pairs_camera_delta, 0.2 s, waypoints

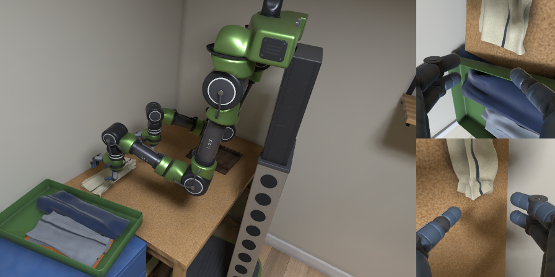R -334 44 1346, -65 45 61, -61 -79 -6, 55, tips 0 -37 145, 12 36 147, -12 36 147. L -450 138 1173, -66 43 62, 59 80 8, 56, tips 0 37 145, 12 -36 147, -12 -36 147. Base. Camera 939, 13 -84 -52

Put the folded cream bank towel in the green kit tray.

R: position x=-2 y=+0 z=+3 rotation rx=-0.3 ry=+0.2 rz=-0.4 grip=-4 thumb thumb_x=+0 thumb_y=+3 thumb_z=+0 index index_x=+0 index_y=-3 index_z=+0 middle middle_x=+0 middle_y=-2 middle_z=+0 | L: position x=-2 y=+0 z=+3 rotation rx=+0.1 ry=-0.3 rz=+0.1 grip=-4 thumb thumb_x=+0 thumb_y=-3 thumb_z=+0 index index_x=+0 index_y=+3 index_z=+0 middle middle_x=+0 middle_y=+3 middle_z=+0 | base forward=+0 left=+0 turn_left=+0.0
